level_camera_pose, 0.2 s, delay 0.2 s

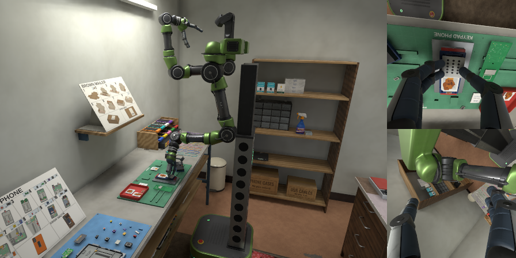R 4 -68 1811, 66 71 25, -62 70 -35, 126, tips 0 -75 146, 12 74 147, -12 74 147. L -137 781 1424, -6 100 -3, -29 -5 -96, 26, tips 0 23 145, 12 -20 147, -12 -20 147. Base. Camera 1694, 1 31 95, 100 -2 0
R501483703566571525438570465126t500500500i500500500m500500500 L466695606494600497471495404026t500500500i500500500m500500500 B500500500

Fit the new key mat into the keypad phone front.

L465696606494600497471495404011t500489497i500508498m500508497
